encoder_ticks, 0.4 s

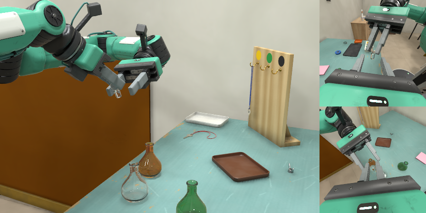R joints 100 3 -83 99 -101 50 -150, 485 275 281, 20 74 -64, 96 -26 0, 18. L joints 63 88 -59 117 155 -53 101, 481 300 259, 20 -93 -31, -98 -17 -14, 50. Torso joints 544. Camera 997 -292 447, -55 79 -28, 82 57 0
3189,2080,1100,3170,895,2613,338,18,2765,3051,1378,3378,3808,1442,3196,50,544

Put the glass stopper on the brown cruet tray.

3189,2079,1100,3170,894,2613,339,0,2762,3032,1378,3389,3787,1467,3214,50,544
